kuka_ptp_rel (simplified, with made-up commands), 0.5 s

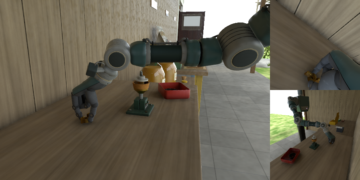R joints 44 11 -44 59 19 -55 27, 694 -48 16, 1 -1 -100, 99 12 1, 6, tips 15 32 124, 16 62 125, 7 44 67, -10 40 59, -21 40 53. Torso joints 826. Camera 275 410 269, 46 -85 -26, -88 -48 1

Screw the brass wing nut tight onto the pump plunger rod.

PTP_REL {A1 -1.10, A2 7.33, A3 4.34, A4 19.41, A5 -0.06, A6 -16.72, A7 5.69}
GRIP(0.0)
SET_index({index_x 0.4, index_y -1.1, index_z -0.6})
SET_middle({middle_x 0.1, middle_y 1.1, middle_z -1.5})
SET_ring({ring_x -0.9, ring_y 0.7, ring_z -0.4})
SET_little({little_x -0.5, little_y 1.0, little_z -1.0})
